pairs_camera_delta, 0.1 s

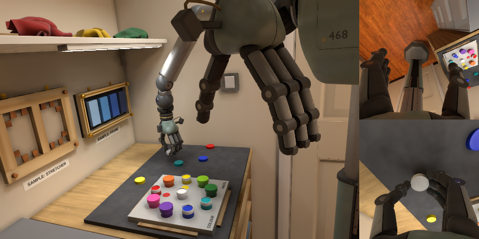R -43 139 1135, 10 96 26, 73 11 -68, 38, tips 0 -27 145, 23 24 146, 0 28 147, -23 24 146. L 80 2 313, 10 96 27, -60 -16 79, 126, tips 0 76 145, 23 -74 147, 0 -74 147, -23 -74 147. Base. Camera 1357, -9 -96 -27

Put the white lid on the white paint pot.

R: position x=+6 y=+3 z=-45 rotation rx=+0.8 ry=+7.9 rz=+2.0 grip=-15 thumb thumb_x=+0 thumb_y=+2 thumb_z=+0 index index_x=+0 index_y=+1 index_z=+0 middle middle_x=+0 middle_y=-3 middle_z=-1 ring ring_x=+0 ring_y=+1 ring_z=+0 | L: position x=+0 y=+0 z=+0 rotation rx=+0.0 ry=+0.0 rz=+0.1 | base forward=+0 left=+0 turn_left=+0.0
